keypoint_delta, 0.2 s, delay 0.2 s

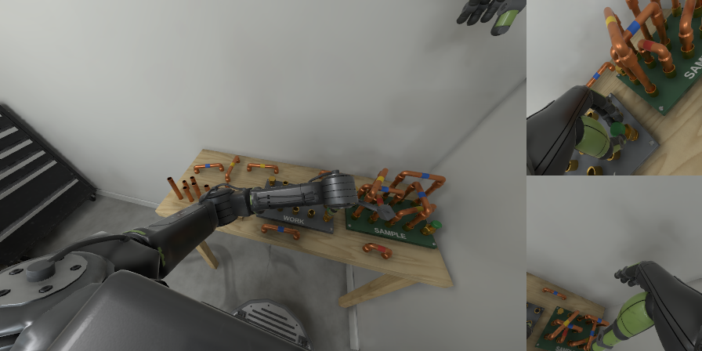R 341 37 362, 0 100 0, 36 0 93, 96, tips 15 -12 123, 21 106 124, 4 106 125, -13 107 122, -28 104 102. L 222 491 305, -1 100 -1, -51 -1 -86, 17, tips 15 -28 124, 24 -60 125, 6 -61 125, -10 -43 56, -22 -42 51. Base. Camera 559, 0 74 68, 100 0 0

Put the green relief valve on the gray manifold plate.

R499500500501500500501500500 L498499499499501528500500476t502470488i498515494m499516493r500501500l501501501 B500500500
